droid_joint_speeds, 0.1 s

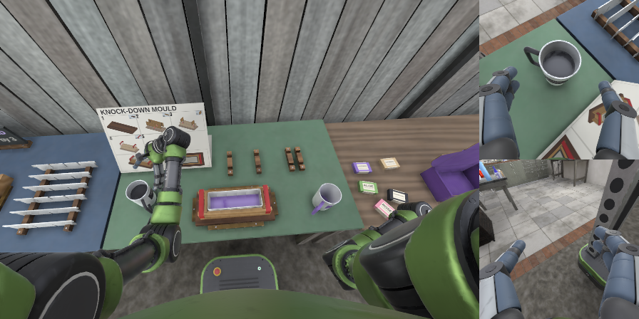R joints 66 8 78 -73 -103 -159, 40 -561 951, -79 50 -34, 54 84 0, 107, tips 0 -63 145, 12 61 147, -12 61 147. L joints -4 13 89 -58 -95 -154, 488 350 970, -47 49 -74, 69 73 4, 126, tips 0 73 145, 12 -71 146, -12 -70 147. Torso joints 714. Base. Camera 101 -6 1704, 51 -3 -86, -7 -100 0

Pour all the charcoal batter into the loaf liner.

[0.30, 0.21, -0.31, 0.01, 0.01, 0.07, 0.14, 0.000, 0.000, 0.000, 0.000, 0.000, 0.000, 0.000, 0.000, 0.000, 0.02, -0.07, -0.08, 0.02, 0.13, 0.02, 0.00, 0.000, 0.000, 0.000, 0.000, 0.000, 0.000, 0.000, 0.000, 0.000, 0.000, 0.000, 0.000, 0.00]
